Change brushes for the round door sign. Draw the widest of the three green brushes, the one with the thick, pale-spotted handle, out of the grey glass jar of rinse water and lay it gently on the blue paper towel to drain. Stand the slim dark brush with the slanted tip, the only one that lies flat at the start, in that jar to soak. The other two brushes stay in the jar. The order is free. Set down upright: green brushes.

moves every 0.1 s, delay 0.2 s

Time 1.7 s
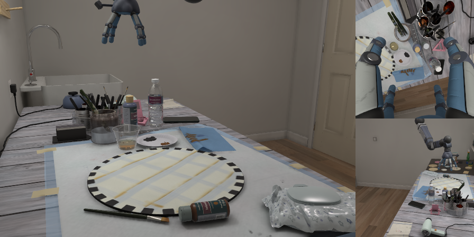C514 R453501537495600502569502572150t500414647i586500647m500586647r414500647e512461506

hold
R499500499502500503500t500504500i496500500m500496500r504500500
R497500499504499508500t500507500i493500500m500493500r507500500
R495500497507499513500t500510500i491500500m500491500r509500500
R493499497509499518500t500510500i490500500m500490500r510500500
R491499495511498522500t500508500i490500500m500490500r510500500
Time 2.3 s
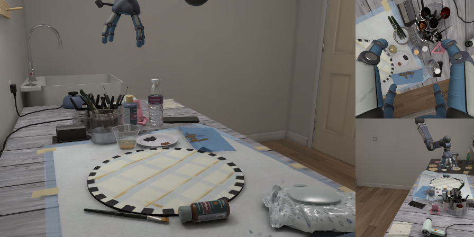C514 R451500536484598508568505573141t500422647i578500647m500578647r422500647e516465503

R489500495513498526500t500506500i489500500m500490500r511500500
R485500493514497528500t500505500i489500500m500489500r511500500
R482499492514497528500t500506500i489500500m500489500r511500500
R474497490511501528500t500507500i489500500m500489500r511500500
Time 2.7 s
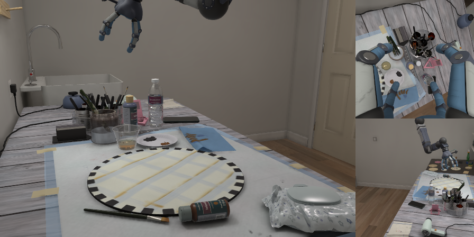C514 R445500534451584523562515577118t500431647i565500647m500566647r435500647e530476494

R468496488506508526500t500507500i489500500m500489500r511500500
R464496489503515522500t500508500i489500500m500489500r511500500
R465496489502520515500t500508500i489500500m500489500r511500500
R466496489502522508500t500509500i489500500m500489500r511500500
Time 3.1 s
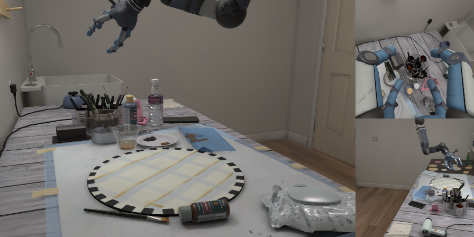C514 R432497531428558537562530573096t500440647i552500647m500552647r448500647e536480485

R470497489503521501500t500508500i488500500m500488500r512500500
R475498491505519495500t500509500i488500500m500488500r512500500
R482498492505515492500t500510499i488500499m500488499r512500499
R488497494504511493500t500511499i488500499m500488499r512500499
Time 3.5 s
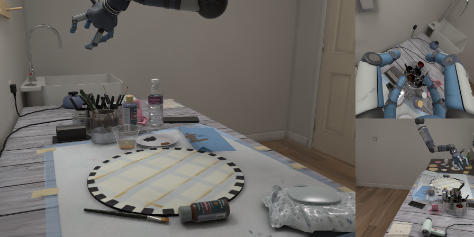C514 R420496527440553560579530554071t500451647i538500647m500538647r462500647e517470476

R495498497502506496500t500511500i494500500m500494500r506500500
R498499499501502498500t500511500i495500500m500495500r505500500
Rt500511500m500497500
Rt500502500i495500499m500495499r505500499
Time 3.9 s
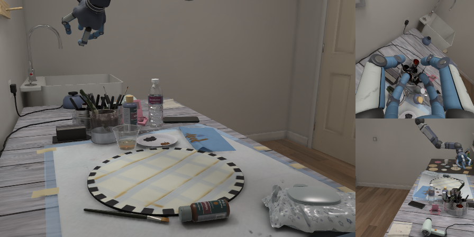C514 R417495526449554567586522547047t500465647i528500647m500529647r472500647e507462473

Rt500509496i483500493m500483493r517500493
Rt500502500i500500501m500500501r500500501 B500501500
Rt500503500i498500500m500498500r502500500 B499509499
Rt500508498i491500496m500491496r509500496 B498524496
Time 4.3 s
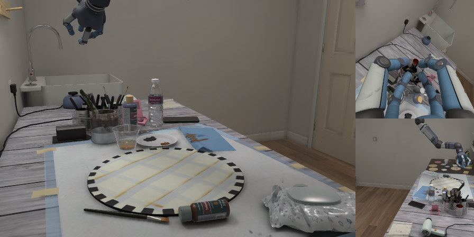C514 R417495526449554567586522547028t500474645i518500644m500518644r482500644e506462472

Rt500501501i505500501m500505501r495500501 B497540493
B496550492
Rt500496502 B496554491
B496551492
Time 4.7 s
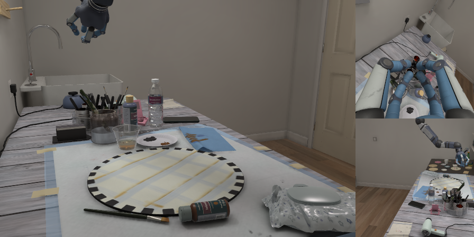C514 R424495515451554568586522545030t500476646i522500645m500522645r479500645e513462460

B497541493
B498526496
hold
hold
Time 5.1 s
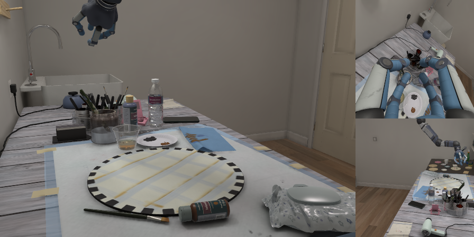C514 R432495502452554569587522543036t500474646i526500646m500526646r474500646e520462445

hold
hold
hold
hold
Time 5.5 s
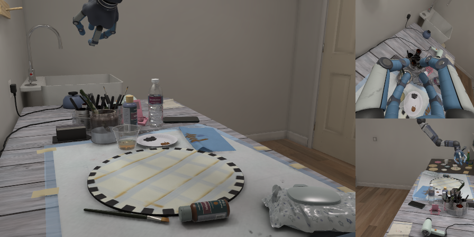C514 R432495502452554569587522543036t500474646i526500646m500526646r474500646e520462445

R500501500
R500504500e500504500
R500509500e500510500
R500515500e500516500
R500520500e500520500
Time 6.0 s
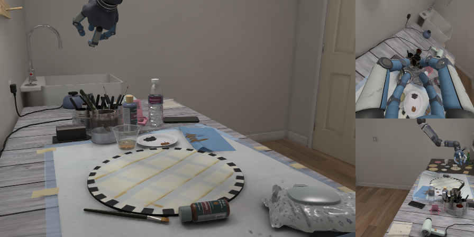C514 R432497502452554569587522543036t500474646i526500646m500526646r474500646e520464445

R500525500e501522500
R500527500e501522500
R500524500e501521500
R500521500e500521500
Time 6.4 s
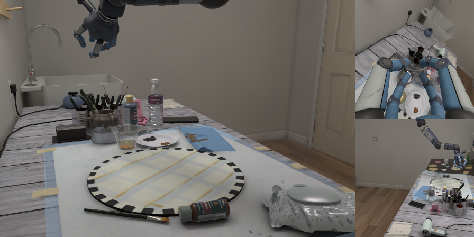C514 R432507502452554569587522543036t500474646i526500646m500526646r474500646e520473445

R500521500e500521500
R500520500e500521500
R500520500e500521500
R500521500e500521500
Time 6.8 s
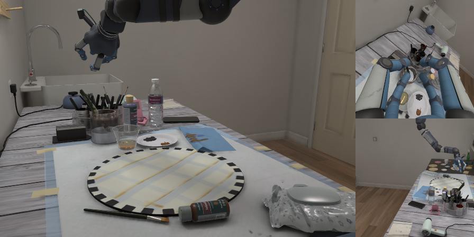C514 R432516502452554569587522543036t500474646i526500646m500526646r474500646e520482445

R500520500e500521500
R500520500e500521500
R500521500e500521500
R500521500e500521500
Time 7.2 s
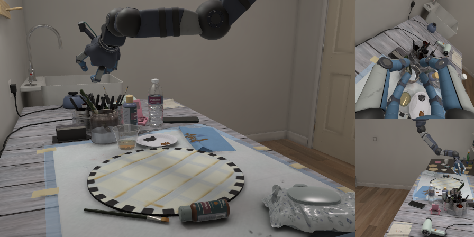C514 R432525502452554569587522543036t500474646i526500646m500526646r474500646e520491445

R500521500e500521500
R500520500e500521500
R500520500e500521500
R500521500e500521500
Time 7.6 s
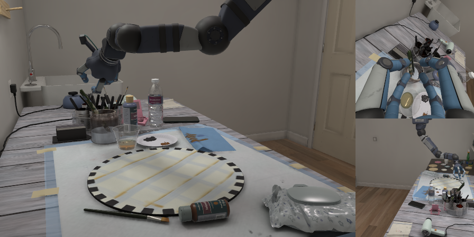C514 R432534502452554569587522543036t500474646i526500646m500526646r474500646e520500445

R500519500e500521500
R500514500e499520500
R500508500e499513500
hold
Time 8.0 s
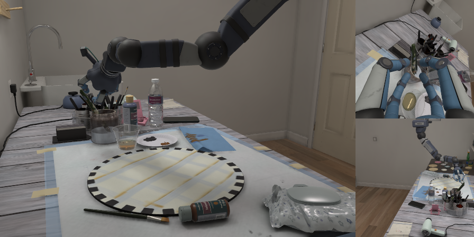C514 R432542502452554569587522543036t500474646i526500646m500526646r474500646e520509445

hold
hold
hold
R496506507499498500500
R492511515497495500500
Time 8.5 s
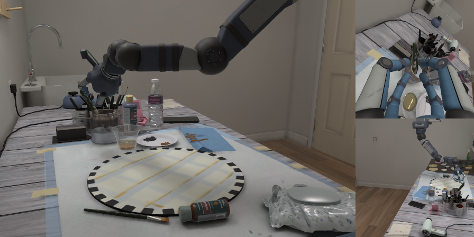C514 R432543502452554569587522543036t500474646i526500646m500526646r474500646e520510445

R490513519496495501500
R490512517497495501500
R489511514
R490511512
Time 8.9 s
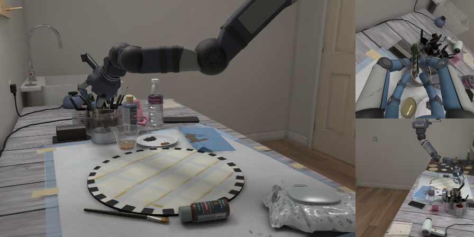C514 R429547508448556564585524547036t500474646i526500646m500526646r474500646e520510451

R490510510
R493509509
R496505506
R498502502
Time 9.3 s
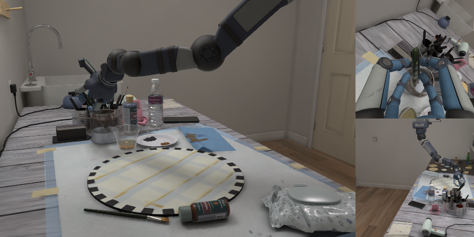C514 R425551513447557563584525549036t500474646i526500646m500526646r474500646e517507455

hold
hold
Rt500502500i499500500m500499500r501500500
Rt500505500i496500500m500496500r504500500
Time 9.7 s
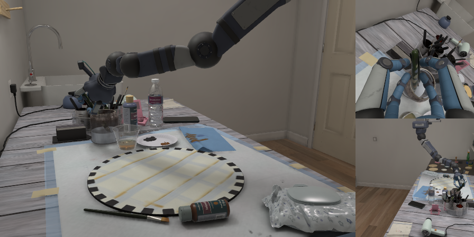C514 R424552514447557563584525549036t500474646i526500646m500526646r474500646e517506455

hold
Rt500505500i495500500m500496500r505500500
Rt500505500i495500500m500495500r505500500
Rt500505500i495500500r505500500
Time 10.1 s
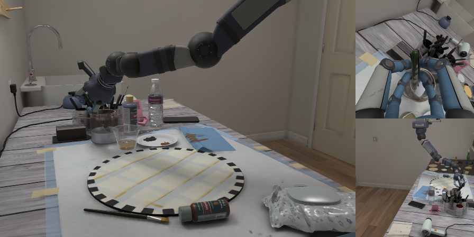C514 R424552514447557563584525549027t500479647i522500646m500522646r478500646e517506455

Rt500505500i495500500m500495500r505500500
Rt500501500i495500500m499500500r505500500
Rt500502498i496500498m500496498r504500498
Rt500503498i496499497m500495497
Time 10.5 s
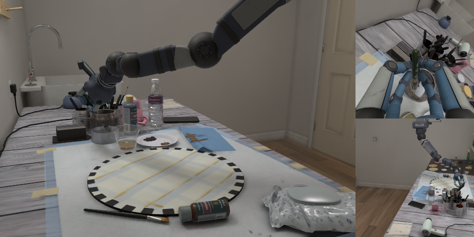C514 R424552514447557563584525549020t500483647i518500648m500520647r482500647e517506455

hold
Rt500502499m499496499r502501499
Rr502502499
hold
